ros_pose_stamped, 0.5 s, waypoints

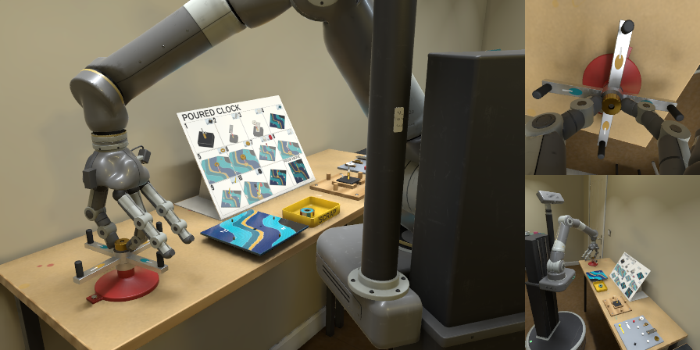R 217 533 957, 0 0 -100, -64 -77 0, 23, tips 0 -26 176, 30 124 157, 0 20 177, -30 125 157. Base. Camera -596 473 1315, 92 -24 -30, -26 -97 -2
pose: {position: {x: 0.2173, y: 0.5328, z: 0.9566}, orientation: {x: 0.941, y: -0.339, z: 0.002, w: 0.000}}
gripper: {position: 0.0226}
thumb: {thumb_x: 0.0000, thumb_y: -0.0255, thumb_z: 0.1765}
index: {index_x: 0.0303, index_y: 0.1242, index_z: 0.1572}
middle: {middle_x: 0.0000, middle_y: 0.0204, middle_z: 0.1767}
ring: {ring_x: -0.0303, ring_y: 0.1249, ring_z: 0.1567}
base: {forward: 0.0000, left: 0.0000, turn_left: 0.000}

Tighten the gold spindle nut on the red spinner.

pose: {position: {x: 0.2170, y: 0.5338, z: 0.9567}, orientation: {x: 0.973, y: -0.232, z: 0.002, w: 0.000}}
gripper: {position: 0.0359}
thumb: {thumb_x: 0.0000, thumb_y: -0.0333, thumb_z: 0.1767}
index: {index_x: 0.0303, index_y: 0.1240, index_z: 0.1574}
middle: {middle_x: 0.0000, middle_y: 0.0293, middle_z: 0.1770}
ring: {ring_x: -0.0303, ring_y: 0.1248, ring_z: 0.1568}
